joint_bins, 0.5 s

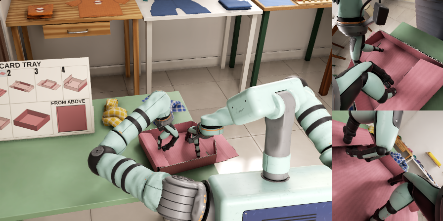R joints 131 21 -116 91 -126 55 -94, 567 87 12, 3 1 -100, 98 21 3, 81, tips 13 -11 103, 18 89 104, 4 90 105. L joints 74 58 -41 99 123 -115 10, 536 205 41, -7 40 -91, -16 90 40, 7, tips 12 -23 102, 17 -43 104, 3 -43 105. Torso joints 125. Base. Camera -542 397 972, 81 -15 -57, -16 -99 3

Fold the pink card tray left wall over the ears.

128 128 128 128 128 128 128 255 128 129 128 128 128 128 128 128 128 128 128 128 128 128 128 128 22 129 128 129 128 128 128 128 128 128 128 128 128 128
